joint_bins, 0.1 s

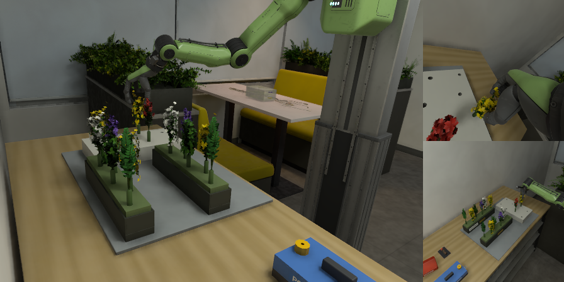R joints 24 31 71 -74 52, 560 -488 182, 0 0 -100, 51 -86 0, 46, tips 15 16 125, 23 77 126, 6 78 125, -10 40 65. Torso joints 925. Base. Camera 1087 530 439, -62 -71 -33, -76 64 6

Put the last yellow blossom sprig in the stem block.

128 128 128 128 128 95 128 129 128 128 127 128 128 127 128 128 128 128 128 128 128 128
